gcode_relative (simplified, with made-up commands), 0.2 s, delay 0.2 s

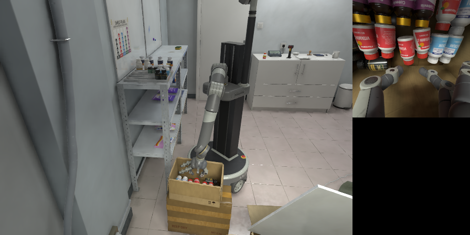R 484 228 466, -5 -22 -97, 64 -76 14, 39, tips 0 -32 176, 30 123 159, 0 30 178, -30 124 157. Base. Camera 1325 1140 1577, -53 -72 -46, -80 60 -3

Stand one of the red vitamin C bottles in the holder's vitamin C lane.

G91 G1 X0.4 Y-0.2 Z-14.8 A0.0 B0.0 C0.0 S38.9
